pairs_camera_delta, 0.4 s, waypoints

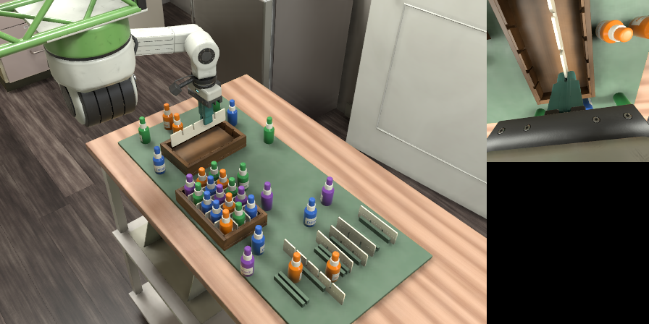R -107 -125 1457, 0 74 67, -65 -51 56, 2. Base. Camera 992, 0 -74 -67

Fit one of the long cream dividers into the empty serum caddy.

position x=-1 y=+17 z=+14 rotation rx=+0.2 ry=+0.1 rz=+0.1 grip=-2 | base forward=+0 left=+0 turn_left=+0.1
